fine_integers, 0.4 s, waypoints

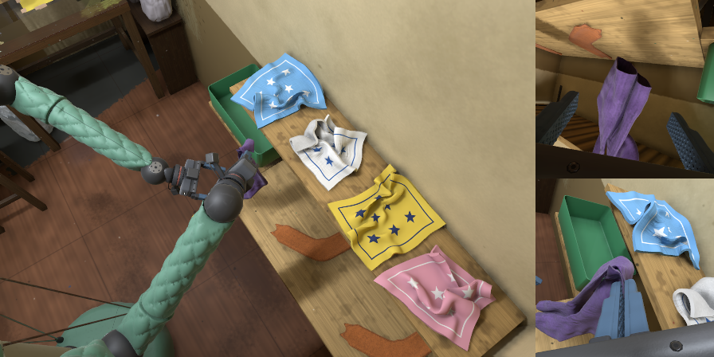R 842 42 1162, 63 61 -49, 70 -17 70, 3. L 770 121 929, 74 -58 -34, 62 79 0, 98. Base. Camera 624 -424 2079, 23 37 -90, 83 -55 -2
84218,4250,116202,17562,19749,15499,277,77025,12124,92892,6306,18388,-4471,9834,0,0,0

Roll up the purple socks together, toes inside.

84216,4246,116148,17469,19805,15479,0,77814,11552,92601,6440,18348,-4534,9534,1,7,-7
